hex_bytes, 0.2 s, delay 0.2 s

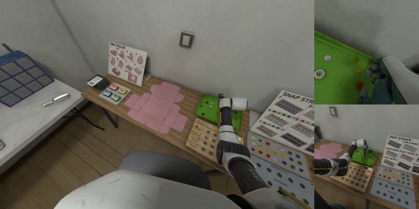R 517 668 437, -1 100 0, 72 0 70, 12, tips 18 28 107, 18 66 108, 6 43 74, -10 40 66, -21 39 59. Base. Camera 1498, 0 80 60, 100 1 0

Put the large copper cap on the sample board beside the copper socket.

7FD7FA802800800800DDD800800800800800800800800800800800800800800800800800800
